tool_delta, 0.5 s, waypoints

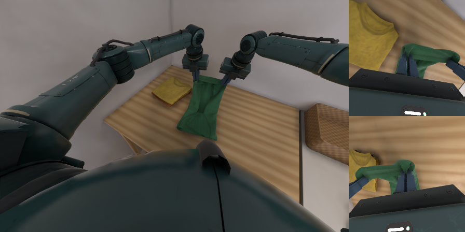R 250 362 486, -6 96 26, 95 14 -29, 4. L 115 362 531, 21 96 17, 92 -14 -35, 5. Base. Head 14 53. Camera 1277, 0 79 61, 100 0 0

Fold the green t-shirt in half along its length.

R496508546500508499496 L496494546500508501502 B500500500
